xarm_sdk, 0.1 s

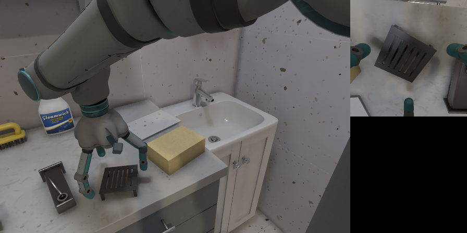R 283 512 972, 5 0 -100, -35 94 -1, 146, tips 0 -83 179, 72 42 179, -72 42 179. Camera -82 231 1366, 84 23 -49, 25 -97 -3
arm.set_servo_cartesian([282.5, 511.6, 972.3, -179.2, 2.9, -159.5])
arm.set_gripper_position(674)
arm.move_thumb(0.0, -82.9, 178.6)
arm.move_index(71.7, 41.6, 178.8)
arm.move_middle(-71.8, 41.9, 178.9)

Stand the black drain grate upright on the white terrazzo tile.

arm.set_servo_cartesian([277.9, 509.8, 949.0, -179.2, 2.9, -158.5])
arm.set_gripper_position(675)
arm.move_thumb(0.0, -83.6, 179.0)
arm.move_index(71.7, 41.2, 178.6)
arm.move_middle(-71.1, 41.5, 179.0)
